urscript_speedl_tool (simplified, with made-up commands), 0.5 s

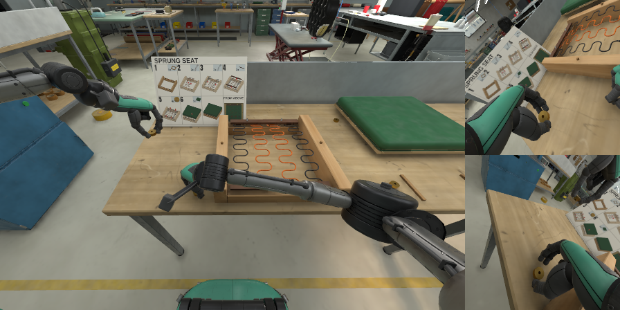R -120 445 261, -2 100 2, -65 -3 76, 38, tips 15 21 124, 24 75 125, 6 74 125, -10 41 65, -21 39 59. L -260 315 398, 1 100 -1, -57 0 -82, 17, tips 15 -30 124, 24 -61 124, 6 -63 124, -10 -43 56, -22 -42 51. Base. Head 0 38. Camera 466, 0 73 68, 100 0 0

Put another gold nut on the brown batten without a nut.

right: speedl(in_tool([0.000, 0.000, 0.014, 0.00, 0.00, 0.00]), a=5)
right: rq_move(146)
right: set_thumb([0.000, -0.005, 0.002])
right: set_index([-0.001, 0.002, 0.000])
right: set_middle([0.000, 0.002, 0.000])
right: set_ring([0.000, 0.000, 0.000])
right: set_little([0.000, 0.000, 0.000])
left: speedl(in_tool([0.000, 0.000, 0.000, 0.00, 0.00, 0.00]), a=5)
left: rq_move(250)
left: set_thumb([0.002, -0.001, -0.001])
left: set_index([0.001, -0.002, 0.002])
left: set_middle([0.000, 0.000, 0.000])
left: set_ring([0.000, 0.000, 0.000])
left: set_little([0.000, 0.000, 0.000])
set_base([0.000, 0.000, 0.000])
set_head([0.00, 0.00])
